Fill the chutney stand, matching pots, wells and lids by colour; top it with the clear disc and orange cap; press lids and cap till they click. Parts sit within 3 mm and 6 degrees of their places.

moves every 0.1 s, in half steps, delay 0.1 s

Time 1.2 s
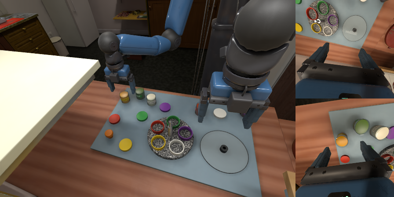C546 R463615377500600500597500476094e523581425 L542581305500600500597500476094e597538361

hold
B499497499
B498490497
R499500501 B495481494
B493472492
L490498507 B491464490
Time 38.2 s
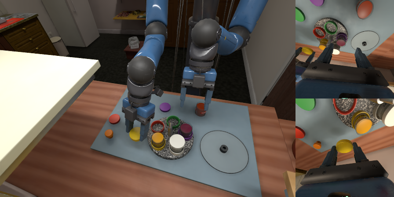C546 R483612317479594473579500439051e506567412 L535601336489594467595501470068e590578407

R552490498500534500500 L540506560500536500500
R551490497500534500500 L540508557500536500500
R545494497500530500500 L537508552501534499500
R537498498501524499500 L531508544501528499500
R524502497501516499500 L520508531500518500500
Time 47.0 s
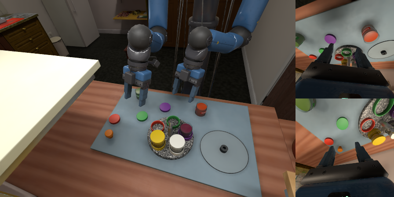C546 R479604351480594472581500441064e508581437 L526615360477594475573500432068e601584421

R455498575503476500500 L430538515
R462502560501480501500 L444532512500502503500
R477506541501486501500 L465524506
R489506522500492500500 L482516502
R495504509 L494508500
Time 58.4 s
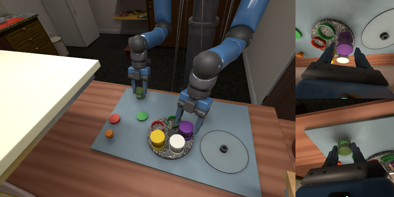C546 R481627384491594467596500473043e518586475 L527617325478594474577500436063e590576401

R515478484 L549484565
R532470461500496500500 L560490580
R549468439500492500500 L563496583
R559472427500490500500 L558502573501502501500
R562478421500490500500 L549506559
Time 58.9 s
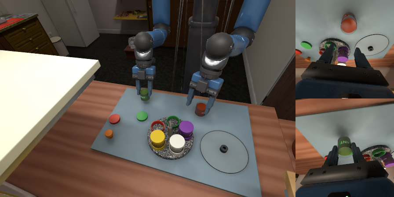C546 R489621374492594467597501477043e515586469 L542613345478594473577500436063e602583416

R563480417499490499500 L532510542
R565482418499490499500 L518510524
R565484418499490499500 L508506509
R563484420500490500500
R555488429500490500500 L500500500
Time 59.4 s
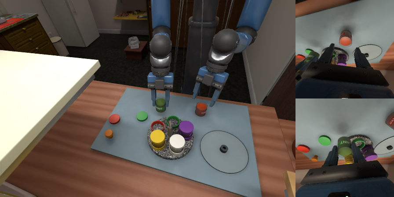C546 R507616350495594466599500486043e513584449 L548615353478594474576501435063e610586426

R546492442499492499500
R532498461499494499500
R519502479
R508500491
R501498499
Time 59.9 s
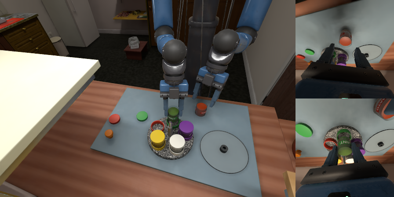C546 R517615338497594466600500491043e516581436 L548615353478594474576501435063e610586426

hold
hold
R500512500
R500524500
R499532501
R499532501
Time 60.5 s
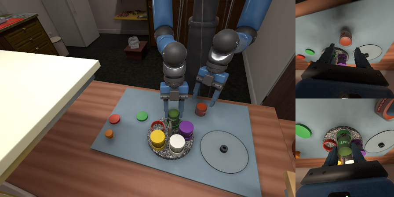C546 R517618338497594466600500491043e516581436 L548615353478594474576501435063e610586426

R499526501
R500516500
R500506500
hold
hold
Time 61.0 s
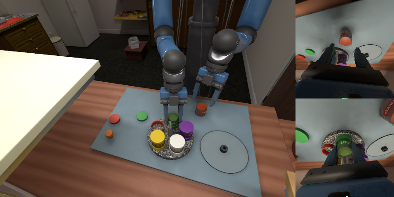C546 R517623338497594466600500491043e516581437 L548615353478594474576501435063e610586426

R500502500500500500514
hold
L500500500
hold
hold
R500496500
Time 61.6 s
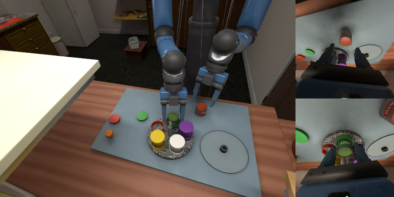C546 R517624338497594466600500491057e516581437 L548615353478594474576501435063e610586426

R501484501
R499470501
R495450503
R486438506500500500511
R467450513500502500500
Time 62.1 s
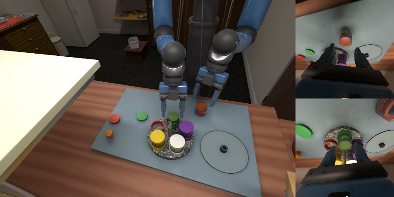C546 R516615339497594466600500491057e516581436 L548615353478594474576501435063e610586426

R446472522500504500500
R431502530501504499500
R421528532500504500500
R418542532501506501500
R423546533501506501500
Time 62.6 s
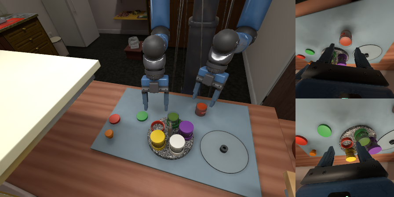C546 R498614346496594466599500488068e511582441 L548615353478594474576501435063e610586426

R435542528
R449536521500502500500
R467526513500502500500
R482518508
R493508505
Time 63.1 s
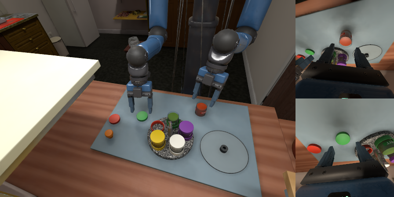C546 R484624352495594467599500485068e509584447 L548615353478594474576501435063e610586426

R499502501
hold
hold
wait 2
R501510499
R503520500
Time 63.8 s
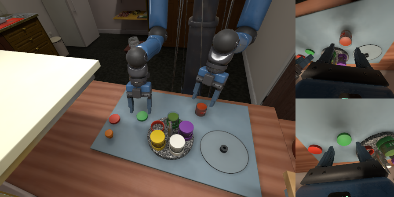C546 R483625352495594466599500485068e509584447 L548615353478594474576501435063e610586426

R501528501
R500532500
R500526500
R500514500
R500506500
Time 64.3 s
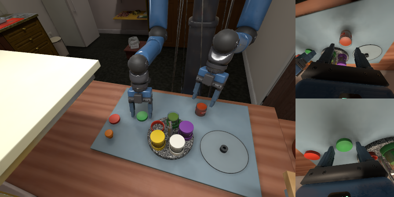C546 R484632352495594467599500485068e509584448 L548615353478594474576501435063e610586426

hold
hold
R501500501500502500472
hold
R500502500
hold
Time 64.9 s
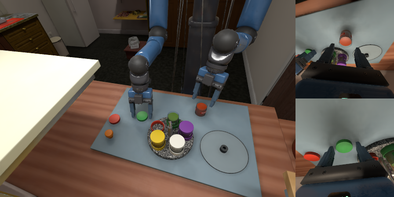C546 R484633352495594467599500484068e509584448 L548615353478594474576501435063e610586426

hold
hold
hold
hold
R500496500
R500492500
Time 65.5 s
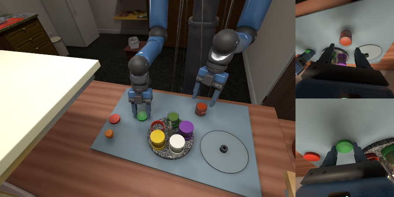C546 R484633352495594467599500484051e509584448 L548615353478594474576501435063e610586426

R501484501
R506470500
R519450493500498500500
R535432485
R555434477500496500500
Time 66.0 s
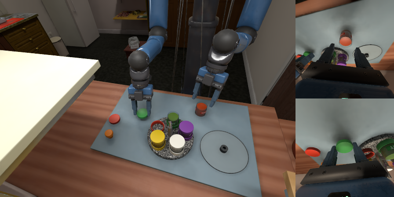C546 R485626351495594466599500485051e509584447 L548615353478594474576501435063e610586426

R573444469500494500500
R584458465500494500500
R589470464500494500500
R577480467
R564486474501496499500
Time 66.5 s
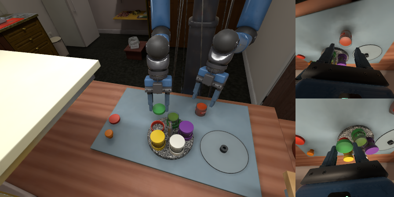C546 R506612343496594466599501489051e513582439 L548615353478594474576501435063e610586426

R546494482
R528500490499498499500
hold
hold
R499500501
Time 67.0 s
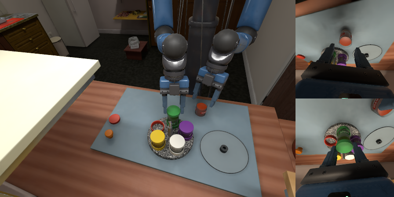C546 R517611338497594466600500491051e516580434 L548615353478594474576501435063e610586426

R500500500
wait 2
R500500500
R501500499
hold
R500500500
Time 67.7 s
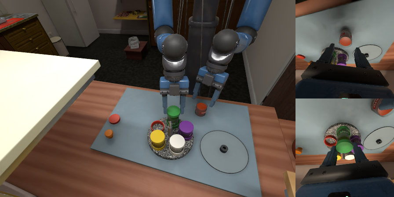C546 R517611338497594466600500491051e516580434 L548615353478594474576501435063e610586426

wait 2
R499510501
R497520503
R499524501
R500522500
R500518500
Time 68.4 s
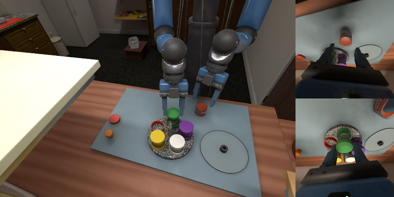C546 R516615338497594466600500491051e516580435 L548615353478594474576501435063e610586426

R500512500500500500513
R500506500
hold
hold
hold
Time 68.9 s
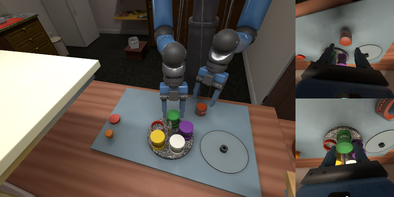C546 R516617338497594466600500491061e516581436 L548615353478594474576501435063e610586426

hold
R500496500
R500482494
R499470486
R499478489
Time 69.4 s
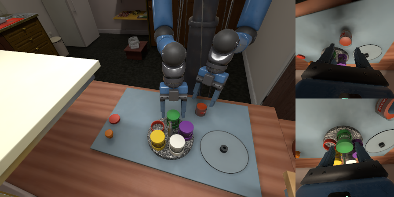C546 R516616338497594466600500491064e516580435 L548615353478594474576501435063e610586426

hold
hold
R500500500500500500468
hold
hold
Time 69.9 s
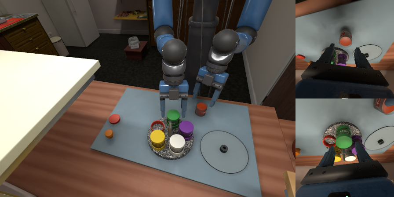C546 R516614336497594466600500491064e516580433 L548615353478594474576501435063e610586426

hold
hold
hold
hold
R501508501
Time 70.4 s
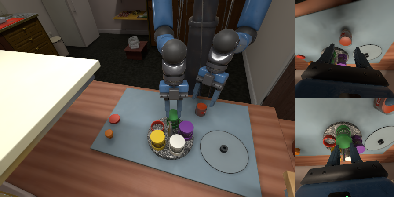C546 R516614336497594466600500491032e516580433 L548615353478594474576501435063e610586426

R501518501
R500522500
R499528501
R499536501
R499542501
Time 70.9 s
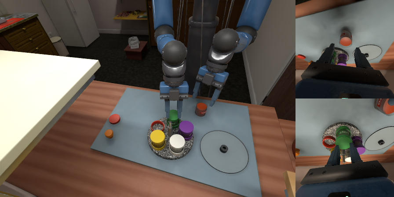C546 R516615336497594465600500491032e516580433 L548615353477594474576500435063e610586426

hold
R499544501
hold
hold
R499530501
R499516501
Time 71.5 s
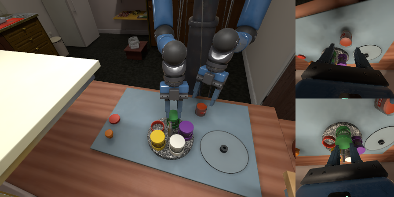C546 R516615336497593464600500491032e516580434 L548615354477594474576500435063e610586426

R499504501
R499494501503500500532
R500492500
hold
hold
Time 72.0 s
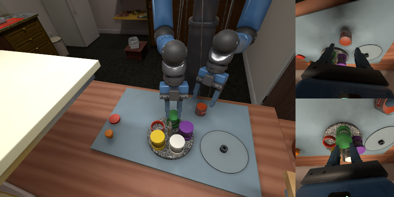C546 R516614336497594467600500491032e516580433 L548615352478594474576501435063e610586426

hold
hold
R499504501
R500514508
R501524514500500500477
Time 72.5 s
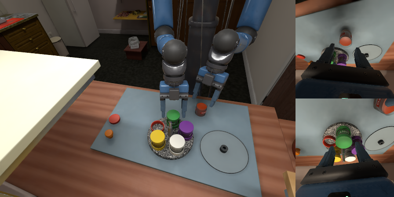C546 R516614336497594466600500491064e516580433 L548615353478594474576501435063e610586426

R501520511
R500508506 L500502503
L500512500
R500502500 L499524499
L500534500
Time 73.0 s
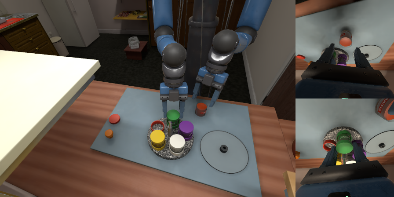C546 R517618338497594466600500491051e516581436 L548616353478594474576501435063e610586426

L500538500
R500496500 L500530500
R500490500 L501518501
hold
R500494500
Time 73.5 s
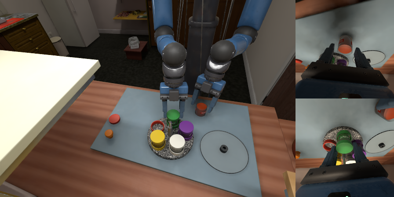C546 R517617338497594466600500491051e516581436 L548625353478594474576501435063e612586428

hold
hold
R500506500 L500502500500500500474
R500510500500500500512
R500508500
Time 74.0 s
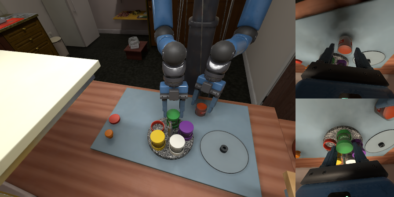C546 R517617338497594466600500491051e516580435 L548625353478594474576501435063e612586428

R500504500
hold
hold
L500500500500500500494
R499498501
R499488501 L500498500
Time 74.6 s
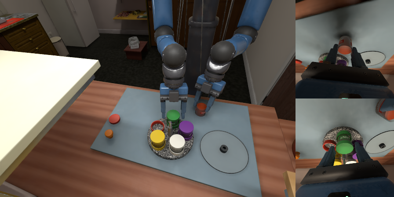C546 R517618338497594466600500491063e516581436 L548625353478594474576501435043e612586428

R497474500 L497494500
R487456502 L494484500
R471446506500502500505 L490472502
R443462510500506500500 L471456506500498500500
R419488516500508500500 L450440509499496499500
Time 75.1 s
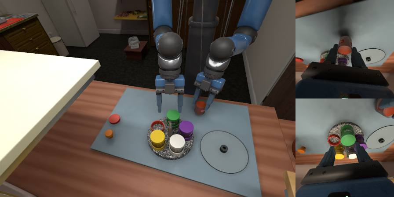C546 R512608339497594466600500490063e515580434 L546620353478594474577501436043e611586427

R408510520500508500500 L434434508499494499500
R403522518500508500500 L424436510500494500500
R405528517500508500500 L423438509501494501500
R406528518499508501500 L422442503501494501500
R406528518499508501500 L420452485500494500500
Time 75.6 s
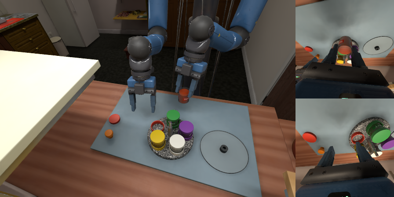C546 R485613344494594466598500482068e508581437 L527603355479594473580500440043e597583418

R406528518500510500500 L421464465500494500500
R406528518501510501500 L429480442500494500500
R407528517501508501500 L435498429499492501500
R420526515500506500500 L443522428499492501500
R438522512499506501500 L454544438499494501500
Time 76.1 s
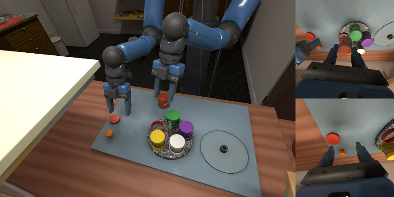C546 R459621349492594467597500475068e501580438 L506598342482594472584500446043e578572405

R461518508 L471556458
R479514505 L486558480499498501500
R493506505500502500500 L497544492
L501528499
L501514501
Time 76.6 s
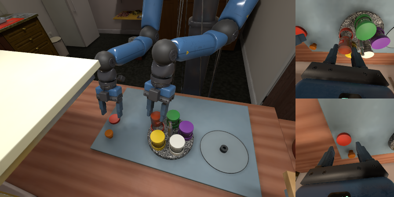C546 R451625350491594467596500472068e497580438 L500611333482594471586500448043e573567399

R500500500
hold
hold
R500510500 L501510501
R500520500 L503522500
R501528501 L503530500
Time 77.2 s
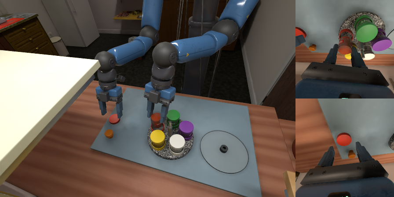C546 R451626350491594467596500472068e497580438 L500614333482594471586500448043e573567400

R501532501 L500530500
R500526500 L500526500
R500514500 L500516500
R500504500 L501506501
hold
